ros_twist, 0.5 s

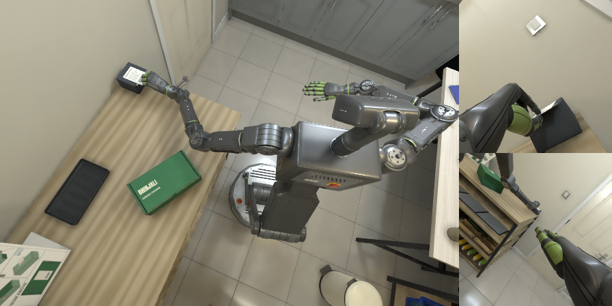R 416 -69 954, 1 34 -94, 2 94 34, 29, tips 55 104 74, 27 144 97, 5 153 102, -18 144 97, -40 123 85. L 379 834 932, 22 84 -49, -11 -48 -87, 0, tips 15 -36 123, 17 -50 125, 6 -43 68, -10 -41 60, -21 -40 55. Base. Camera -273 376 1885, 33 -3 -94, 15 -99 9

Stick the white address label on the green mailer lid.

right_twist: {linear: {x: 0.000, y: 0.000, z: 0.000}, angular: {x: 0.00, y: 0.00, z: 0.00}}
right_gripper: {position: 0.030}
right_thumb: {thumb_x: 0.000, thumb_y: 0.000, thumb_z: 0.000}
right_index: {index_x: 0.000, index_y: 0.000, index_z: 0.000}
right_middle: {middle_x: 0.000, middle_y: 0.000, middle_z: 0.000}
right_ring: {ring_x: 0.000, ring_y: 0.000, ring_z: 0.000}
right_little: {little_x: 0.000, little_y: 0.000, little_z: 0.000}
left_twist: {linear: {x: -0.006, y: -0.022, z: 0.145}, angular: {x: 0.00, y: 0.00, z: 0.00}}
left_gripper: {position: 0.000}
left_thumb: {thumb_x: 0.000, thumb_y: -0.006, thumb_z: 0.000}
left_index: {index_x: 0.001, index_y: 0.004, index_z: -0.001}
left_middle: {middle_x: 0.000, middle_y: -0.002, middle_z: -0.008}
left_ring: {ring_x: 0.000, ring_y: -0.003, ring_z: -0.008}
left_little: {little_x: -0.001, little_y: -0.004, little_z: -0.007}
cmd_vel: {linear: {x: 0.000, y: 0.000}, angular: {z: 0.000}}
